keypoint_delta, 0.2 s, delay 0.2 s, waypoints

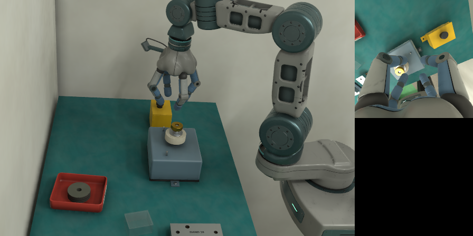R 64 684 1138, 0 100 0, 93 0 37, 50, tips 0 -34 157, 35 0 157, 0 35 158, -35 0 157. Base. Camera 870, 6 55 83, 99 -11 0

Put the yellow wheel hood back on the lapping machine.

R476511592511500474489501524t500500500i500500500m500500499r498500500 B501500500
